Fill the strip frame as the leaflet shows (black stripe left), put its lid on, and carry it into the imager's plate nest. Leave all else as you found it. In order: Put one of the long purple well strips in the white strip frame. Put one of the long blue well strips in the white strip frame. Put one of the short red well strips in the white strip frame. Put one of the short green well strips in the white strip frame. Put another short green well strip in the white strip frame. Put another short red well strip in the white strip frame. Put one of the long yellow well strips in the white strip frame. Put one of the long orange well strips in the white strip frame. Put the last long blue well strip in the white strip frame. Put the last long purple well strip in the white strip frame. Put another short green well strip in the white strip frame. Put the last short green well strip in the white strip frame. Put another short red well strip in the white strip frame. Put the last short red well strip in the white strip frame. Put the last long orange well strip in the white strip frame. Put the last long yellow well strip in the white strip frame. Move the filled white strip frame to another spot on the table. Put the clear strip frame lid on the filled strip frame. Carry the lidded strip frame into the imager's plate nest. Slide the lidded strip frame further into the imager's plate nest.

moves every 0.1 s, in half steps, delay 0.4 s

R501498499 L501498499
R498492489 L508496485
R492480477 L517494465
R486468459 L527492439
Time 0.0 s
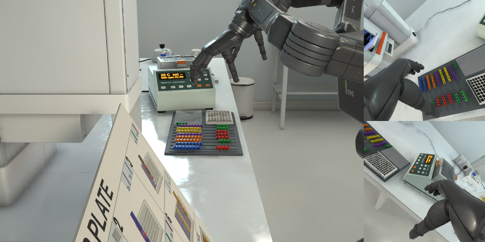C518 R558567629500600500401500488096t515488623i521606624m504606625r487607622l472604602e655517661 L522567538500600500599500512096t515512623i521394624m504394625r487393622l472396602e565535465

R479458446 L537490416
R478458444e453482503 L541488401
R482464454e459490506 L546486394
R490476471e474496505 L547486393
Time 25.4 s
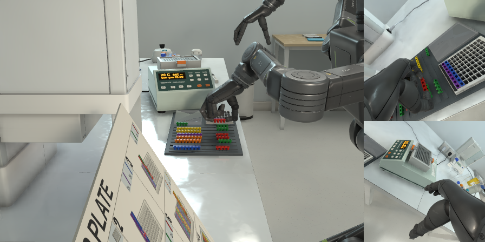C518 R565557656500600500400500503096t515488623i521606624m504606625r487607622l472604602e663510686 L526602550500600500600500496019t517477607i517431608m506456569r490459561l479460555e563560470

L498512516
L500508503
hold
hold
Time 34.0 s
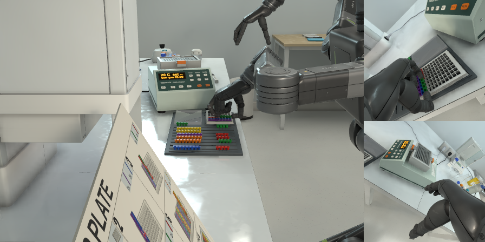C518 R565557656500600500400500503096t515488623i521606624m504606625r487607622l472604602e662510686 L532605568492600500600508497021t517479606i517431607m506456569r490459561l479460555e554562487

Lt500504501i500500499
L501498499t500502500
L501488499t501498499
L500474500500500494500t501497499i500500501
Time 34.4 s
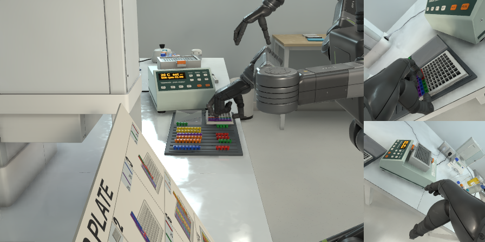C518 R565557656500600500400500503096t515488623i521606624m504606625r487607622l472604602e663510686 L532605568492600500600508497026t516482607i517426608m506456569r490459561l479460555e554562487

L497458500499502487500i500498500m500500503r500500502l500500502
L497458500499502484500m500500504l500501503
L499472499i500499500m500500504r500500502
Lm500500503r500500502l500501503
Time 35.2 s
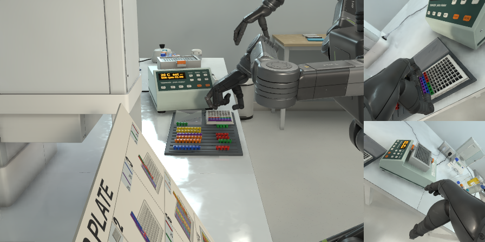C518 R565557656500600500400500503096t515488623i521606624m504606625r487607622l472604602e663510686 L532599568500600500600500496028t516483606i516424607m506457572r490459563l478460558e554558488

L494514464
L489522444e522508444
L488526435
L489522439
L492516453
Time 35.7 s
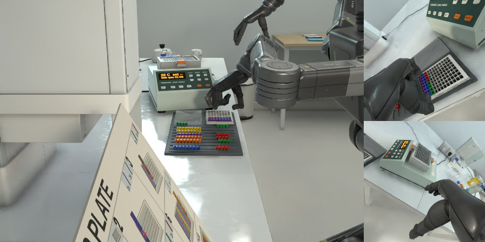C518 R565557657500600500400500503096t515488623i521606624m504606625r487607622l472604602e663510685 L532599567500600500600500496028t516483606i516424607m506457574r490459565l478461560e555559486

L494506473
hold
hold
hold
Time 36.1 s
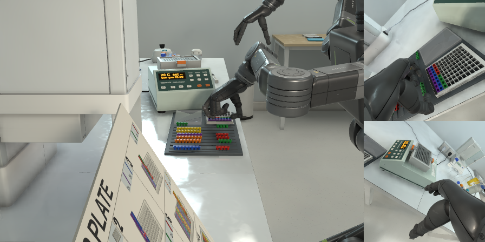C518 R565557656500600500400500503096t515488623i521606624m504606625r487607622l472604602e662510686 L529603556500600500600500496028t516483606i516423607m506457574r490459565l479461560e559561476

hold
L501514499
L503526497500498500500
L503524497
L501510499
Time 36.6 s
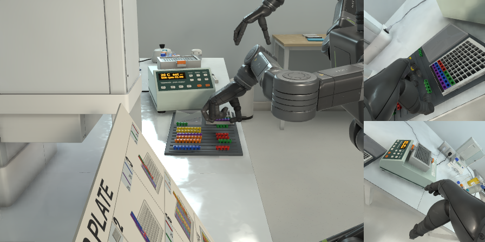C518 R565557656500600500400500503096t515488623i521606624m504606625r487607622l472604602e663510686 L528604553500600500600500496028t516483606i516423607m506457574r490459565l479461560e561562472

hold
hold
Lt500495500i500505501
Li501510501
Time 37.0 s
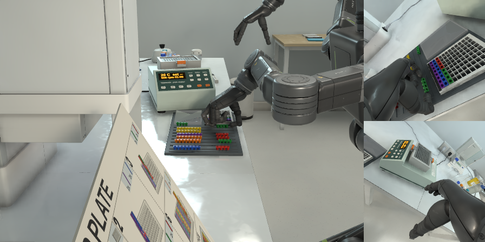C518 R565557656500600500400500503096t515488623i521606624m504606625r487607622l472604602e663510686 L529608553500600500600500497028t516483606i516424607m506457574r490459565l479461560e561564472

hold
Li500505500
Lt500502500i499500500
Lt500501500i500501500m500500499r500500499l500500499
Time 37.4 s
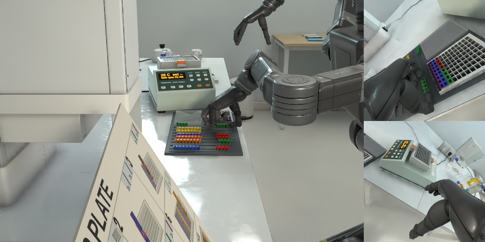C518 R565557656500600500400500503096t515488623i521606624m504606625r487607622l472604602e663510686 L529608553500600500600500497025t516481606i516425607m506457574r490459565l479461560e561564473

L503498497i500501500m500500497r500500498l500500498
L501490499t500499500i500503500r500500497l500500497
L500478500504500499500m500500497
L500464503511500500500l500499498
L497464511520500501500t500498499i500502499r500500499
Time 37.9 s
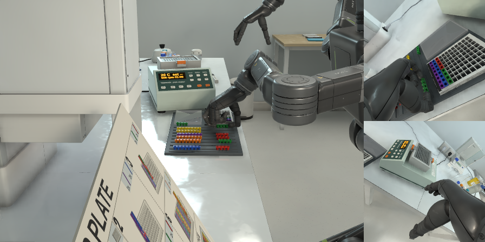C518 R565557656500600500400500503096t515488623i521606624m504606625r487607622l472604602e663510686 L529608553500600500600500497021t516480606i517430607m506457574r490459565l479461559e561564473

L492474524527500499500e507502487
L489490535534502498500i500503499e507514490
L487496542537502498500
L487500545537502498500
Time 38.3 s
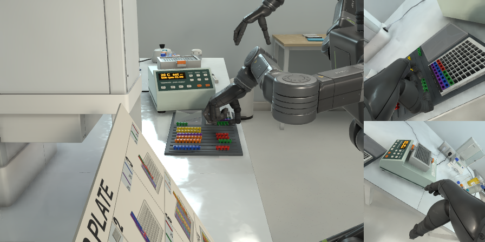C518 R565557656500600500400500503096t515488623i521606624m504606625r487607622l472604602e663510686 L529605553500600503600500497020t516479607i517431608m506457570r490459562l478461557e561563472

L487498545535500500500
L487502542533500500500
L487504539530500500500
L492508529521500499500
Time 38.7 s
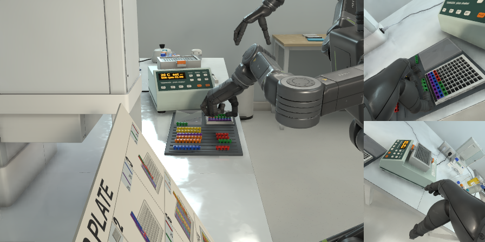C518 R565557656500600500400500503096t515488623i521606624m504606625r487607622l472604602e662510686 L527602560501597523600500496019t516478606i517431607m506457570r490459562l478460556e563565470

L497510517
L500508506
L501506499
hold
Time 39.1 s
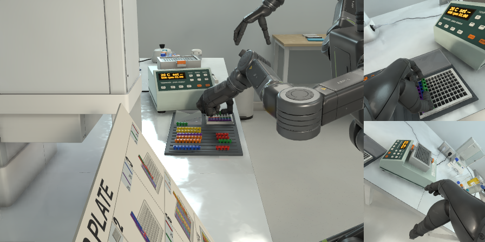C518 R565557656500600500400500503096t515488623i521606624m504606625r487607622l472604602e663510686 L524602570502590543600500496019t516478606i517431607m506457570r490459562l478460556e563572470

hold
hold
L497498494
L496500493
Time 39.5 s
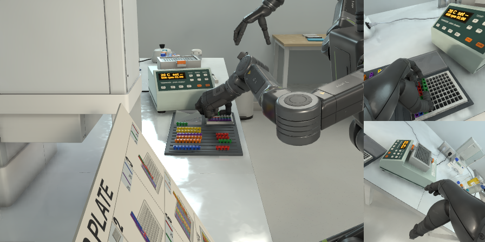C518 R565557656500600500400500503096t515488623i521606624m504606625r487607622l472604602e663510686 L523604572502588547600500496019t516478606i517431607m506457570r490459562l478460556e563574471

L496504493
L500506494
L502506496
hold
L502502496
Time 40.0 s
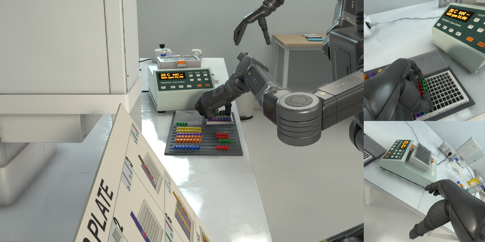C518 R565557656500600500400500503096t515488623i521606624m504606625r487607622l472604602e663510686 L523604572502588547600500496019t516478606i517431607m506457570r490459562l478460556e564574471

L500500494
hold
hold
hold
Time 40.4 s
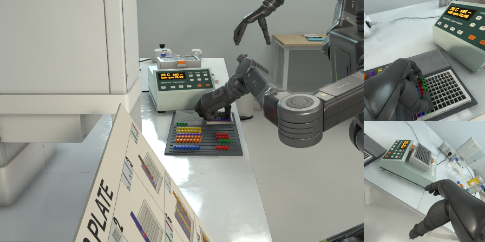C518 R565557656500600500400500503096t515488623i521606624m504606625r487607622l472604602e663510686 L523605571502588547600500496019t517478606i517431607m506457570r490459562l478460556e564575470

hold
hold
L501498499511500500500
L503500500521500499500
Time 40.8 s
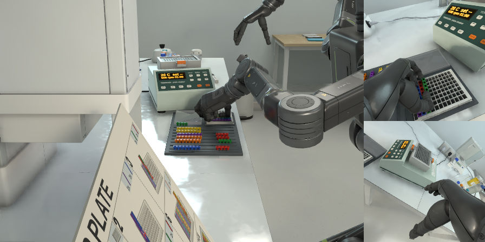C518 R565557656500600500400500503096t515488623i521606624m504606625r487607622l472604602e663510686 L523605571502588547600500496019t517478606i517431607m506457570r490459562l478460556e564575470

L503502497518500499500
hold
L501500499
hold
hold
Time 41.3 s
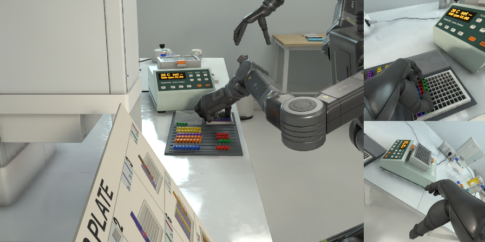C518 R565557657500600500400500503096t515488623i521606624m504606625r487607622l472604602e663510686 L523605571502585553600500496019t517478606i517431607m506457570r490459562l478460556e566577468

hold
L501498499500498500500
L500496497500496500500
L502496496
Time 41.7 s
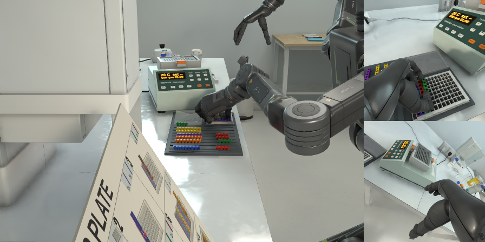C518 R565557656500600500400500503096t515488623i521606624m504606625r487607622l472604602e663510686 L523605571502583556600500496019t517478606i517431607m506457570r490459562l478460556e567578467

L500496494
L500498494
Le502494496
hold
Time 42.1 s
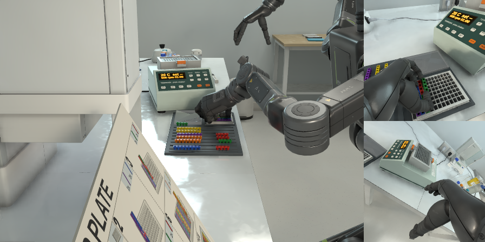C518 R565557656500600500400500503096t515488623i521606624m504606625r487607622l472604602e663510686 L523605571502583555600500497019t517478606i517431607m506457570r490459562l478460556e567578467

hold
hold
hold
hold
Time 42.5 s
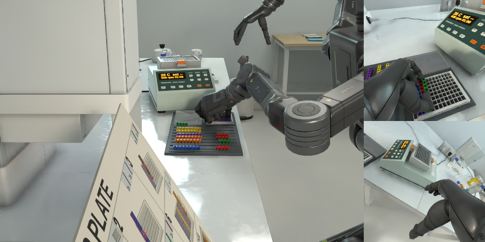C518 R565557656500600500400500503096t515488623i521606624m504606625r487607622l472604602e663510686 L523605571501583556600500498019t517478606i517431608m506457570r490459562l478460556e567578467

L501498501
hold
L501498501
hold
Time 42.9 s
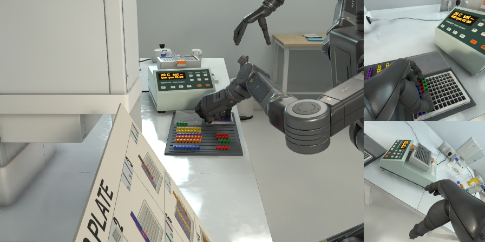C518 R565557656500600500400500503096t515488623i521606624m504606625r487607622l472604602e663510686 L523605570501583556600500498019t517478606i517431608m506457570r490459562l478460556e567577467

L500500500
hold
L501502499
hold
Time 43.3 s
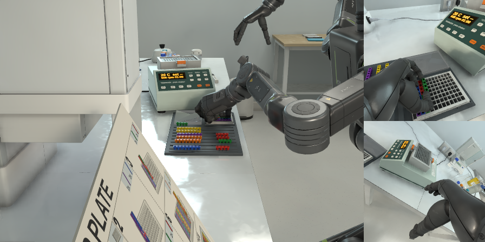C518 R565557656500600500400500503096t515488623i521606624m504606625r487607622l472604602e663510686 L523605571501583556600500498019t517478606i517431608m506457570r490459562l478460556e567577467

hold
hold
L500498500
L501498501
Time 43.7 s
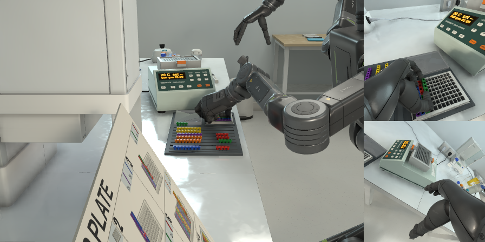C518 R565557656500600500400500503096t515488623i521606624m504606625r487607622l472604602e663510686 L523605571501583556600500498019t517478606i517431607m506457570r490459562l478460556e567577467

L501500501
hold
hold
L501500499
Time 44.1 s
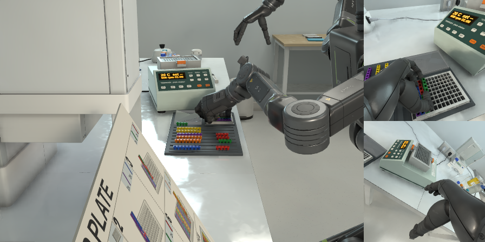C518 R565557656500600500400500503096t515488623i521606624m504606625r487607622l472604602e663510686 L523605571501583556600500498019t517478606i517431607m506457570r490459562l478460556e567577467

hold
hold
L500498500
L500494500
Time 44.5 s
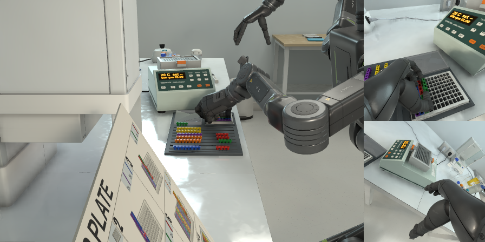C518 R565557656500600500400500503096t515488623i521606624m504606625r487607622l472604602e663510686 L523605571501583556600500498019t517478606i517431607m506457570r490459562l478460556e567578468

hold
hold
hold
hold
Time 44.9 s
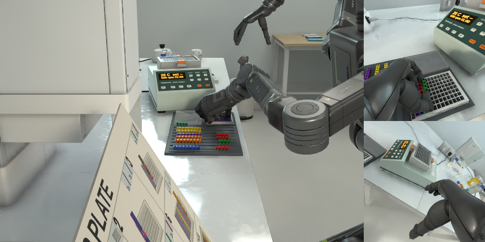C518 R565557656500600500400500503096t515488623i521606624m504606625r487607622l472604602e663510686 L523605572501583556600500498019t517478606i517431607m506457570r490459562l478460556e567578468

hold
L503500500
L501502501
L500504500
hold
L502500496
L502500496
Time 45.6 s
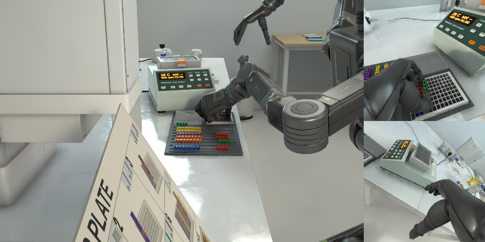C518 R565557656500600500400500503096t515488623i521606624m504606625r487607622l472604602e663510686 L523605572501583556600500498019t517478606i517431608m506457570r490459562l478460556e567577468

hold
L500500497
hold
hold
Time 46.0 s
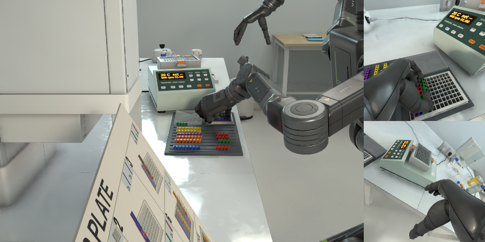C518 R565557656500600500400500503096t515488623i521606624m504606625r487607622l472604602e663510686 L523605572501583556600500498019t517478606i517431608m506457570r490459562l478460556e567578468

Li500502500
Lt499500500i500501500
Lt500501500i500499500
Lt500502500i500498500
Lt500503500i500497500
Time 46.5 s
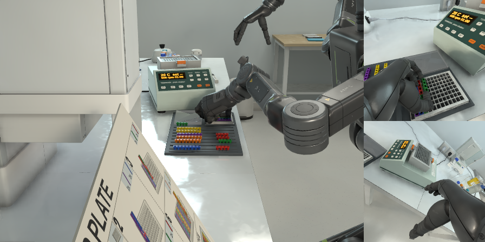C518 R565557656500600500400500503096t515488623i521606624m504606625r487607622l472604602e663510686 L523606572501583556600500498019t517478606i517431607m506457570r490459562l478460556e567578468

Lt499504500i499497500
Lt498505501i499493500m500500502r500500502l500500501
Lt498505501i499492500m500500503r500500503l500500502
Lt498504501i499493500m500500503r500500503
Lt498504500i500498500m500500502r500500503
